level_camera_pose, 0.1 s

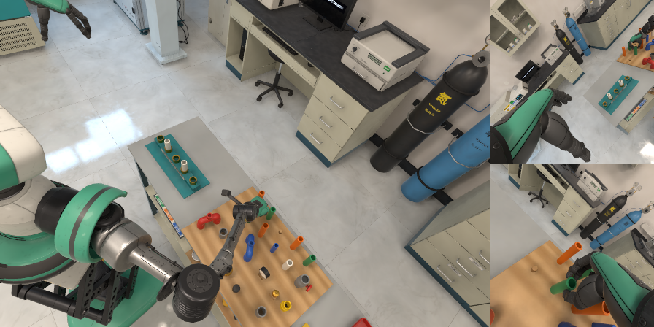R 180 1018 459, 1 100 0, 67 -1 74, 20, tips 15 27 125, 24 63 125, 6 62 126, -10 40 66, -22 39 59. L -475 546 795, 0 100 0, -92 0 -38, 96, tips 15 12 123, 21 -106 124, 4 -106 125, -13 -107 122, -28 -104 102. Base. Camera 1111, 12 82 56, 99 -15 0
R545754365501600500567499574020t500500500i500500500m500500500r500500500l500500500 L381636449500600500408500462096t500500500i500500500m500500500r500500500l500500500 B500500500

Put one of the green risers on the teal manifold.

R545754365501600500567499574003t501512497i499498499m500496498r500500497l501501498 L381637449
